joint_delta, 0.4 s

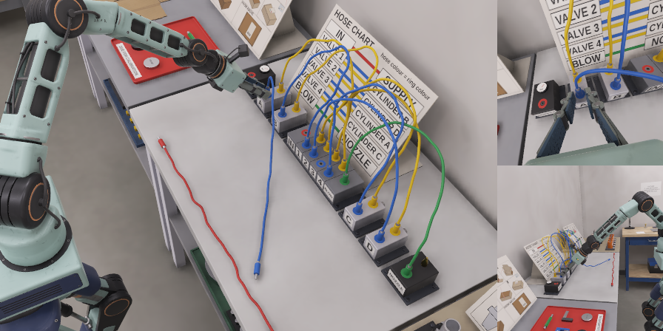R joints -54 52 -35 92 0 4 39, 699 274 82, 71 1 -71, 2 -100 0, 24. Torso joints 377. Base. Camera 149 -757 1121, 29 58 -76, 90 -44 0

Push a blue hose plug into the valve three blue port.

R513393549559458593428500 B500500500
